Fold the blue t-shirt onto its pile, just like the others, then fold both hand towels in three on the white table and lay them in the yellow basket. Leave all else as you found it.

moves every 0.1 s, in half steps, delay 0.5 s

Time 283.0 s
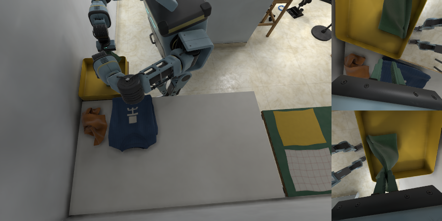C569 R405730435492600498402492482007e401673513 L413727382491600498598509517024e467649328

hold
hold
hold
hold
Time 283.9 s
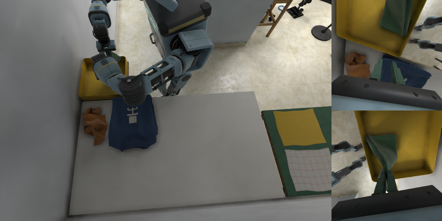C569 R405730435492600498402492482007e401673513 L413727381491600498598509517024e467649328

R487478490 L511484461500492500500
R486480487 L510486460500492500500
R485482484 L507488461500490500500
R485482484501500503500 L506488463500492500500
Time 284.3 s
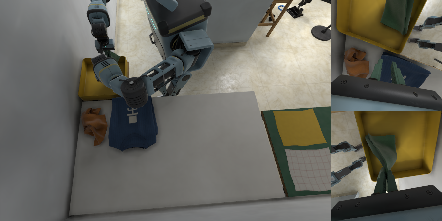C569 R403727435492600498402492483007e401672513 L415724375492600498597509522024e471648324

R486482483 L503488464500494500500
R485484480 L501490465
R487484476499502502500 L500492467e517492488
R487484472498502504500e497486472 L500490467e516490490
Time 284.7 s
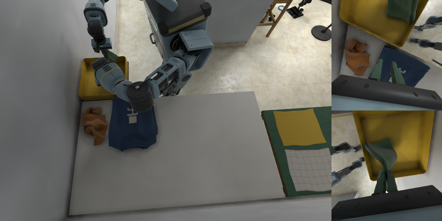C569 R400723432492600498402492482007e400670511 L417722368492600497596509528024e476647320

R487484467498502504500 L500490467
R486482463500502504500 L500490467
R487488461501504503500 L501496470
R485488456 L498494471
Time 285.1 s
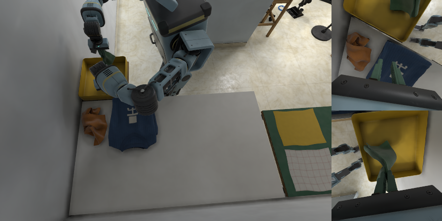C569 R397720428491600499402491483007e400668507 L417719360492600497595509531024e481647317

R486488454498502504500 L496492470
R488488450498502504500 L494492471
R488488450 L495494473
R491492458501502503500 L495496478
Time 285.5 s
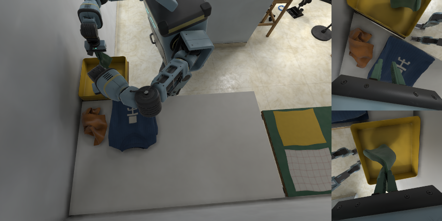C569 R394716420488599499402488485007e399665498 L417717353492600497595509531024e485646314

R492494470 L494498484
R496496485499502502500
hold
R500500500
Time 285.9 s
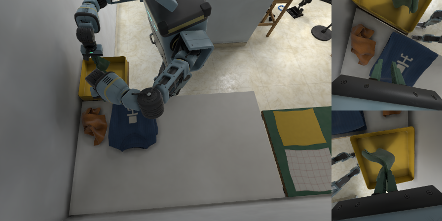C569 R391714411487599498402487486007e400664490 L416716347492600497595509531024e487646313

hold
hold
hold
hold
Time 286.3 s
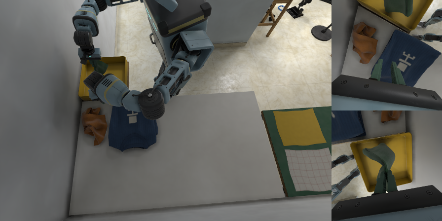C569 R390713405486599499402486487007e401663483 L416715344492600497595509531024e488646312

hold
hold
hold
hold
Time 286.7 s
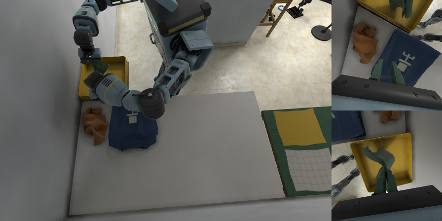C569 R390713405486599499402486488007e401663483 L416715344492600497595509531024e488646312

hold
hold
hold
hold
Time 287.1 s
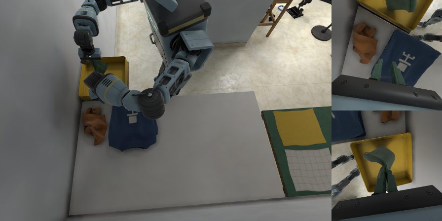C569 R390713405486599499402486487007e401663483 L416715344492600497595509531024e488646312

hold
hold
hold
hold
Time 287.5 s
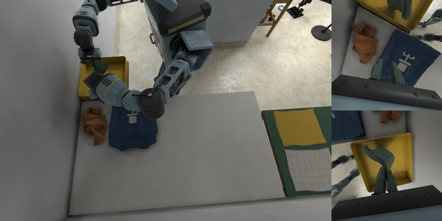C569 R390713405486599499402486488007e401663483 L416715344492600497595509531024e488646312

hold
hold
hold
hold
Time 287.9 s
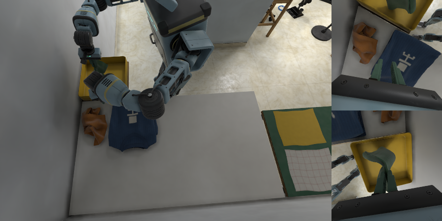C569 R390713405486599499402486488007e401663483 L416715344492600497595509531024e488646312

hold
hold
hold
hold
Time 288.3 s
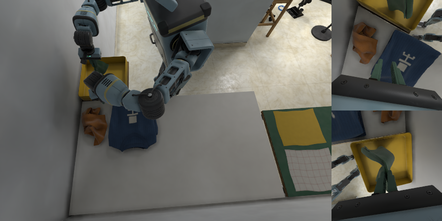C569 R390713405486599499402486488007e401663483 L416715344492600497595509531024e488646312

hold
hold
hold
hold
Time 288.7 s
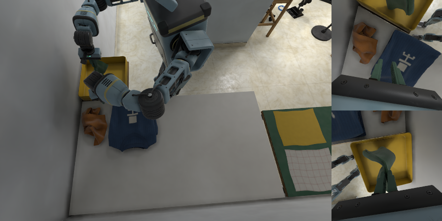C569 R390713405486599499402486488007e401663483 L416715344492600497595509531024e488646312

hold
hold
hold
hold
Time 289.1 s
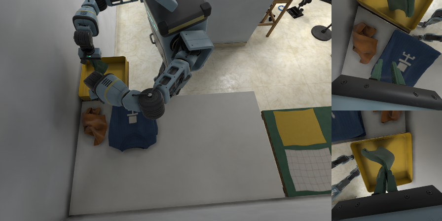C569 R390713405486599499402486488007e401663483 L416715344492600497595509531024e488646312

hold
hold
hold
hold
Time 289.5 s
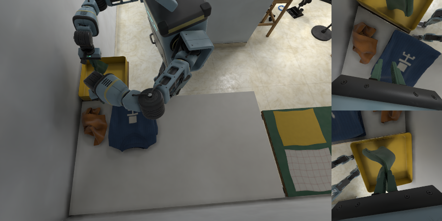C569 R390713405486599499402486488007e401663483 L416715344492600497595509531024e488646312

hold
hold
hold
hold
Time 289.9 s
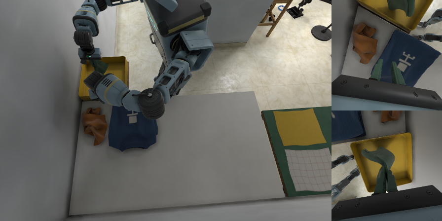C569 R390713405486599499402486488007e401663483 L416715344492600497595509531024e488646312

hold
hold
hold
hold
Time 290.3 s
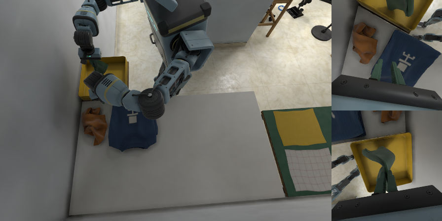C569 R390713405486599499402486488007e401663483 L416715344492600497595509531024e488646312

hold
hold
hold
hold
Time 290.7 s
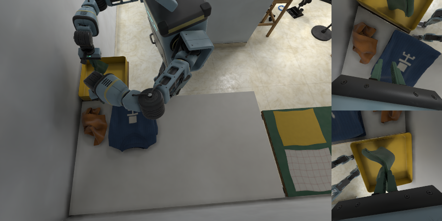C569 R390713405486599499402486488007e401663483 L416715344492600497595509531024e488646312

hold
hold
hold
hold
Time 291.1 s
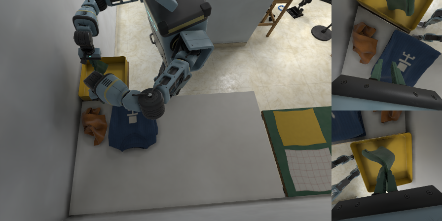C569 R390713405486599499402486488007e401663483 L416715344492600497595509531024e488646312

hold
hold
hold
hold
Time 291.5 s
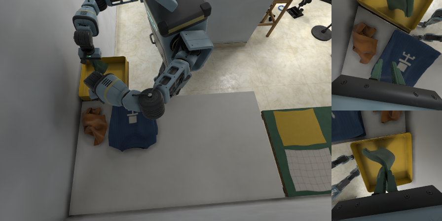C569 R390713405486599499402486488007e401663483 L416715344492600497595509531024e488646312

hold
hold
hold
hold
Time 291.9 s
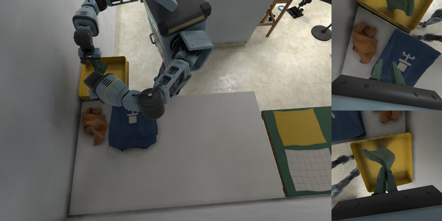C569 R390713405486599499402486488007e401663483 L416715344492600497595509531024e488646312

hold
hold
R487498494499500502500
R475498486500500504500
R462496482499502506500
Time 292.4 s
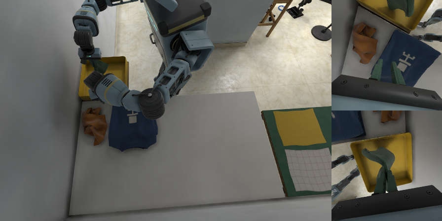C569 R390713405486599499402486488007e401663483 L416715344492600497595509531024e488646312

R454496481498502508500
R454496481498500508500
R460498486498500508500
R467498489498502508500e503490488
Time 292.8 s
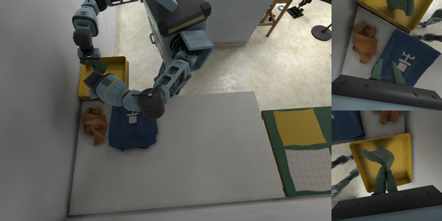C569 R388713405485599498402485488007e401663483 L416715344492600497595509531024e488646312

R474498494498502508500
R482500496498502510500
R491504500498502510500
R497514507499500511500
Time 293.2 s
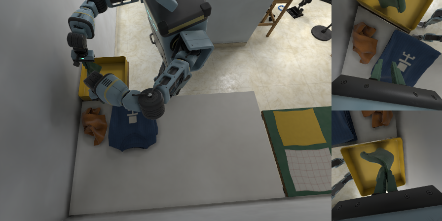C569 R379712401480598498403480488007e402662478 L416715344492600497595509531024e488646312

R498526514500500509500
R498534519498500508500
R499536522498500508500
R502534523498500508500
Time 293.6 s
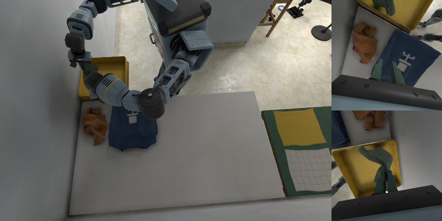C569 R374712400474597497404474490007e403661477 L416715344492600497595509531024e488646312

R503528521499500506500
R505524522500500504500
R507524523500500504500
R508522526500500504500
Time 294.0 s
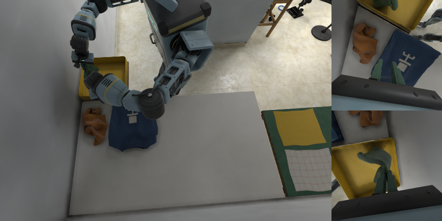C569 R374718403468595497406468490007e402664480 L416715344492600497595509531024e488646312

R510522527500500504500
R513520528
R515518529498500504500e496502527
R515516529500500504500
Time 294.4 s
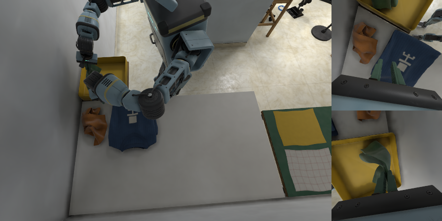C569 R375724408464593496407464490007e401667485 L416715344492600497595509531024e488646312

R515516529
R515512525499500502500
R510508520499500502500
hold
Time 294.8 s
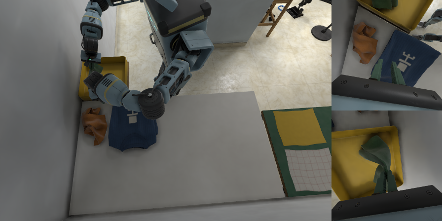C569 R377729414461592496408461490007e400669493 L416715344492600497595509531024e488646312

hold
hold
hold
hold
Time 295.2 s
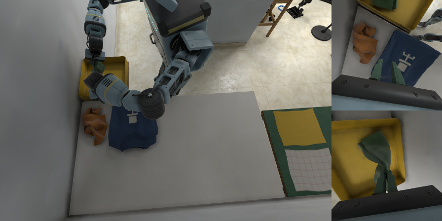C569 R380732419460591496409460490007e400670498 L416715344492600497595509531024e488646312

hold
hold
hold
hold
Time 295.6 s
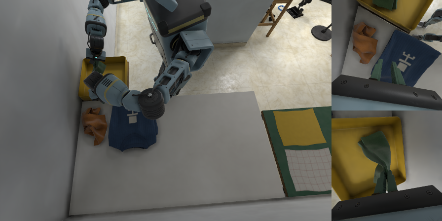C569 R381732420460592496409460490007e400670498 L416715344492600497595509531024e488646312

hold
hold
hold
hold
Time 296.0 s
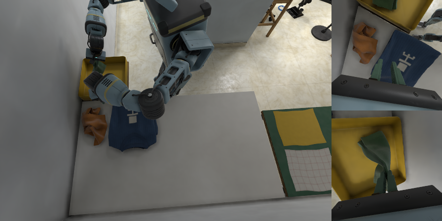C569 R380732420460592496409460490007e400670498 L416715344492600497595509531024e488646312

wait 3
R499494497 L504498506504496502540
R498486495500500500500 L507494514509490504540
R495478491501500498500 L511492523515484505540
R494474489500500496500 L513492528517480506539
R492470488501500494500 L513492533519476507500
R492470488501500494500 L513492535521476507500
R494470489500500496500 L512494536521478507500
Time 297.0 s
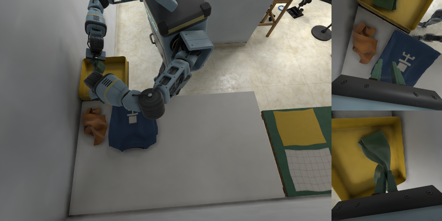C569 R380731420460592496409460490007e400670498 L416715345491600498594509532026e488646312

R494468489500500496500 L511496538519478507500
R495468491500500496500 L510494540519478507500e519500491
R495468491501500494500 L508494539521476507500
R495468491 L508496539520476509500
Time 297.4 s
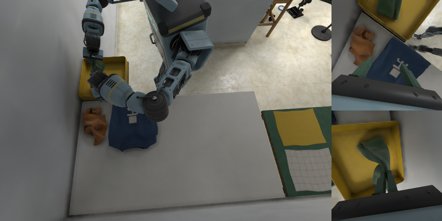C569 R379726417463593496408463490007e399668496 L418713351486599508588508547080e492647309

R495468491502500496500 L507498541518478508500
R496468494501500494500 L504498539516478512500
R496466494501500494500 L501498540513478515500
R498466495501500494500 L503500541512476517500
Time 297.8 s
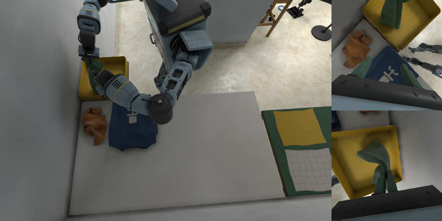C569 R378719415467594496406467490007e399664494 L421712360477595521577505564080e498648307

R498466495501500494500 L502502543510476516500
R498466495501500494500e502478490 L502504543509476518500
R498466495501500494500e502476490 L500504547509478518500
R498464495501500494500 L500504547511478518500
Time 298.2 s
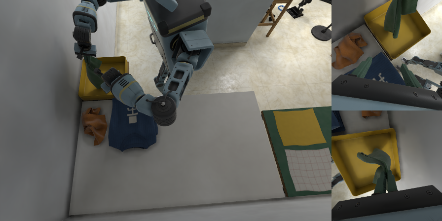C569 R377712413470595497405470490007e399661492 L422712367467590528566501575080e500650306

R497466497502500492500 L500506548511476518500e472530509
R497462497501502494500 L500506548509476518500
R499464497501500494500 L498506547509476518500
R501472498501500494500 L497506540508480515500
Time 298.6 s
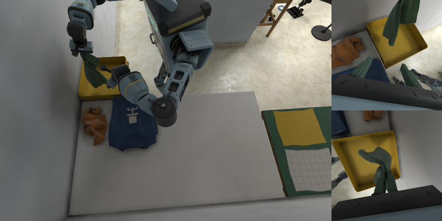C569 R376704412475597497404475490007e400656489 L422712378449582527550503586080e499653306

R499480497 L497504530506486511500
R500488500 L500502515504494506500
R500496500
R500500500
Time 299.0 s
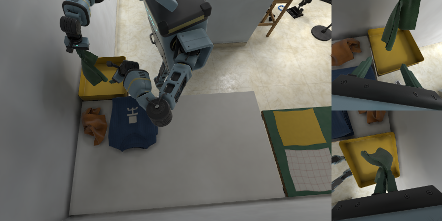C569 R376697411479598498403479490007e400653488 L422713387437574523537502593080e494658308

hold
hold
hold
hold
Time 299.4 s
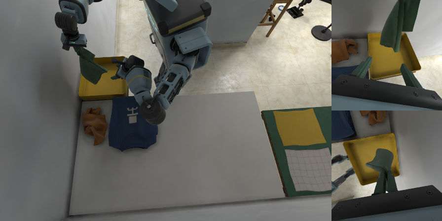C569 R376693411482598498402482490007e401651487 L422714393428567520526500596080e488666311

hold
hold
hold
hold
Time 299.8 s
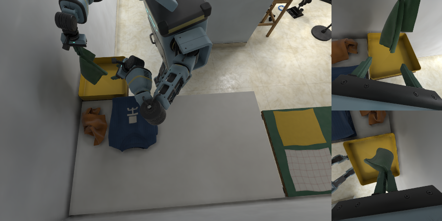C569 R376693411482598498402482490007e401651487 L422714393428567520527500596080e488666311

hold
hold
hold
hold
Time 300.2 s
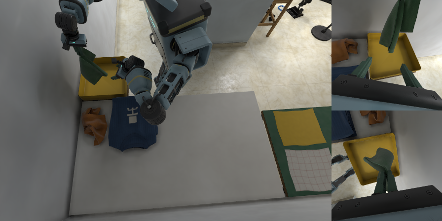C569 R376693411482598498402482490007e401651487 L422714393428567520527500596080e488666311

hold
hold
hold
hold
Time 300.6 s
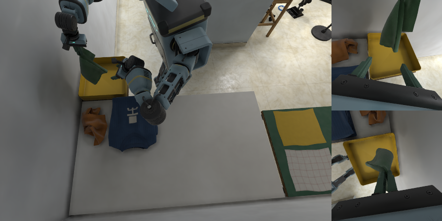C569 R376693411482598498402482490007e401651487 L422714393428567520527500596080e488666311

hold
hold
hold
hold
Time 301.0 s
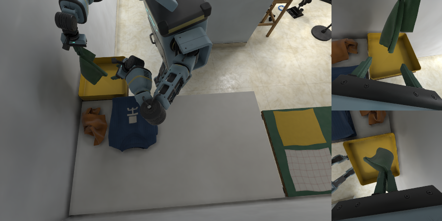C569 R376693411482598498402482490007e401651487 L422714393428567520527500596080e488666311

hold
hold
hold
hold
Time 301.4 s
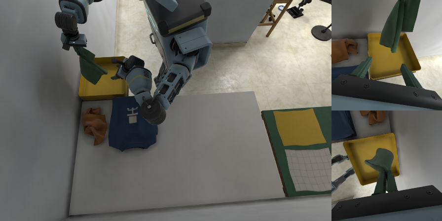C569 R376693411482598498402482490007e401651487 L422714393428567520527500596080e488666311

hold
hold
hold
hold
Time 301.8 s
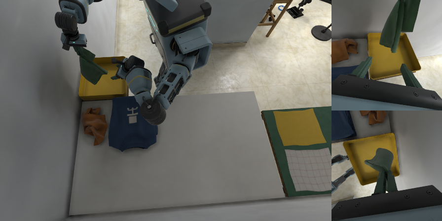C569 R376693411482598498402482490007e401651487 L422714393428567520527500596080e488666311

hold
hold
hold
hold
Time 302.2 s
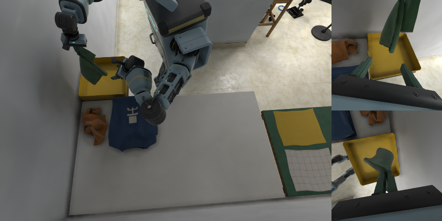C569 R376693411482598498402482490007e401651487 L422714393428567520527500596080e488666311

hold
hold
hold
hold
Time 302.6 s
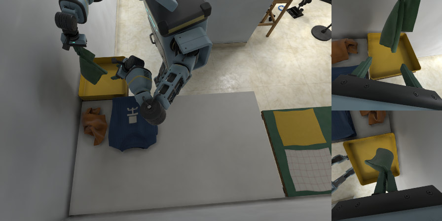C569 R376693411482598498402482490007e401651487 L422714393428567520527500596080e488666311

hold
hold
hold
L493504506500498500500
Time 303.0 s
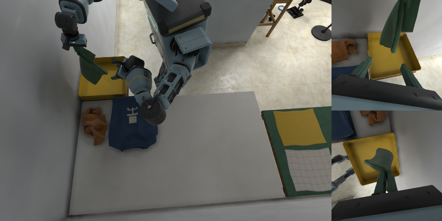C569 R376693411482598498402482490007e401651487 L422714393428567520527500596080e488666311

L483508512
L476512518501498503500e472506518
L470514521
L468516522501498503500
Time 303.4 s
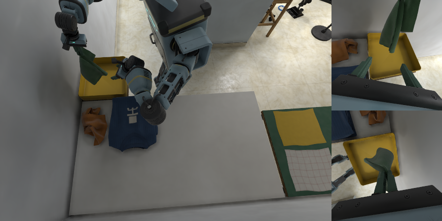C569 R376693411482598498402482490007e401651487 L422714393428567520527500596080e488666311

L468518522501498503500
L468520521501498503500
L467520520501498503500
L467520518501498503500
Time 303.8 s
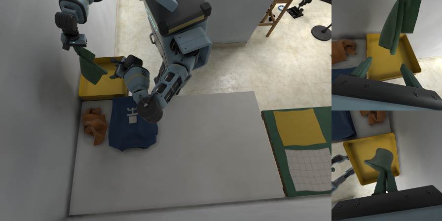C569 R376693411482598498402482490007e401651487 L418716396427566519525500597080e484667313

L466520515498498504500
L467520513e476512522
L467520513501498503500e479510521
L466520511
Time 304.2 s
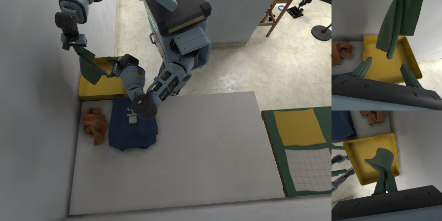C569 R376693411482598498402482490007e401651487 L410721401426565518524499597080e476672320

L467522509
L469526510
L467526509500498500500
L465524508
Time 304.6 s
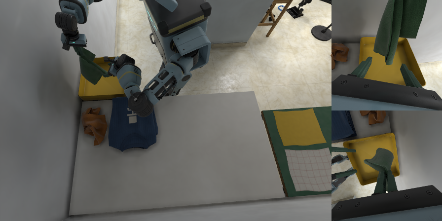C569 R376693411482598498402482490007e401652487 L404725404425564517523501597080e472675323

L467526509
L468526507e486510520
L468526503e486508520
L473520501500498500500e491508515
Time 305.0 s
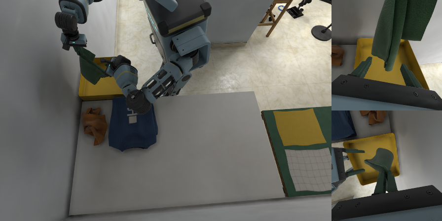C569 R376693411482598498402482490007e401652487 L397730406424563517522500598080e469678328

L481516502e492508512
hold
hold
L500498500
